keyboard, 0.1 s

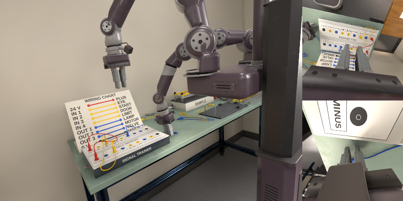R 60 401 872, 18 98 1, -76 13 64, 13. L -136 68 671, 1 100 1, -82 1 -58, 18. Base. Camera 1240, -3 22 98, 99 12 0

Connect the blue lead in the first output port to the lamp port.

R> r6
